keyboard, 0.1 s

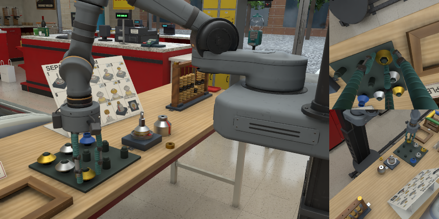R -214 427 737, 1 100 0, -18 0 -98, 53. Base. Camera 1263, 1 31 95, 100 -2 0

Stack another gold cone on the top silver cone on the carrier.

> r6 x6
